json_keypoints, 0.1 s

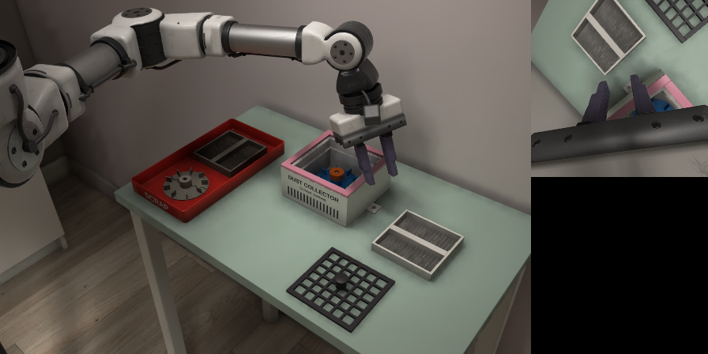R 764 -195 107, 5 -35 -94, -92 35 -18, 32. Base. Camera 169 -662 674, 48 63 -61, 78 -63 -5
{"arm": {"points": [758.6, -152.8, 218.9, 788.0, -203.8, 111.1, 740.6, -185.6, 102.0]}, "base": [0.0, 0.0, 0.000]}

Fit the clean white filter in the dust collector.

{"arm": {"points": [756.5, -167.6, 215.6, 788.7, -224.2, 111.5, 739.1, -212.7, 102.8]}, "base": [-0.2, 0.0, 0.000]}
